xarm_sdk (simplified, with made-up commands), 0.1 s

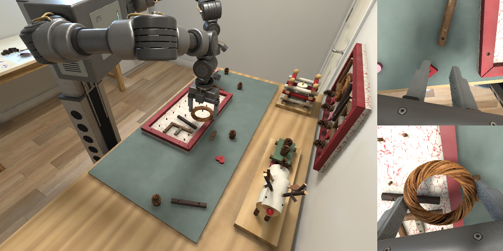R 538 -114 93, 0 0 -100, 97 -26 0, 99. L 512 266 102, 0 0 -100, -63 -78 0, 29. Base. Camera 619 -780 630, -15 72 -68, 98 21 0
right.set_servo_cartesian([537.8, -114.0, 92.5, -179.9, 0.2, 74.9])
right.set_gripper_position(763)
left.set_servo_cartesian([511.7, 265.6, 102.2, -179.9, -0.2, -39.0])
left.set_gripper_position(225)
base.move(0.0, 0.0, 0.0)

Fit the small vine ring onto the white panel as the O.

right.set_servo_cartesian([524.0, -43.3, 93.3, -179.9, 0.0, 75.0])
right.set_gripper_position(687)
left.set_servo_cartesian([511.5, 265.9, 102.3, -179.9, -0.2, -39.0])
